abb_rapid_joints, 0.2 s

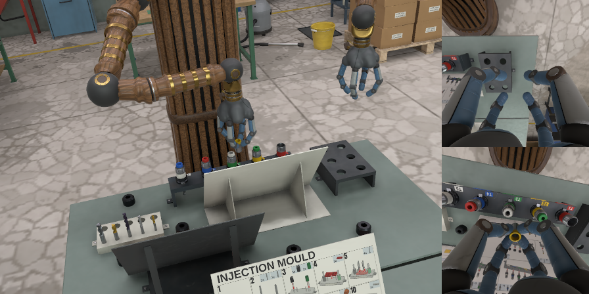R joints 28 66 -106 122 61 -90 42, 443 24 1041, 0 1 -100, 57 82 0, 19, tips 0 -20 176, 19 0 176, 0 19 176, -19 0 176. L joints 94 106 -120 131 82 -57 -10, 397 520 1128, 0 0 -100, -71 71 0, 58, tips 0 39 179, 39 0 179, 0 -38 179, -39 0 178. Torso joints 559. Base. Camera 1788 -272 1884, -84 14 -53, 23 97 -10
T_ROB_R: MoveAbsJ [27.8,65.9,-105.9,121.8,61.2,-89.8,42.4], vmax, fine, tool0;
T_ROB_R: g_MoveTo 18.5;
T_ROB_R: Set_thumb [0.0,-19.6,176.2];
T_ROB_R: Set_index [19.1,-0.2,175.6];
T_ROB_R: Set_middle [-0.1,18.6,175.8];
T_ROB_R: Set_ring [-19.0,-0.3,175.8];
T_ROB_L: MoveAbsJ [94.0,106.4,-120.0,130.9,82.5,-56.6,-10.1], vmax, fine, tool0;
T_ROB_L: g_MoveTo 57.6;
T_ROB_L: Set_thumb [0.0,38.8,178.9];
T_ROB_L: Set_index [38.5,0.0,178.5];
T_ROB_L: Set_middle [-0.1,-38.5,178.6];
T_ROB_L: Set_ring [-38.5,0.3,178.4];
Set_torso [559.3];
Set_base [0.0,0.0,0.0];

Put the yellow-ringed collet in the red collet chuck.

T_ROB_R: MoveAbsJ [20.3,64.9,-103.3,118.3,61.4,-90.3,45.7], vmax, fine, tool0;
T_ROB_R: g_MoveTo 4.0;
T_ROB_R: Set_thumb [0.0,0.3,163.4];
T_ROB_R: Set_index [-9.9,-2.2,155.6];
T_ROB_R: Set_middle [0.9,-9.4,156.8];
T_ROB_R: Set_ring [9.8,-0.3,156.0];
T_ROB_L: g_MoveTo 57.3;
T_ROB_L: Set_thumb [0.0,38.6,178.3];
T_ROB_L: Set_index [38.4,0.0,178.3];
T_ROB_L: Set_middle [-0.1,-38.3,178.3];
T_ROB_L: Set_ring [-37.9,0.3,178.0];
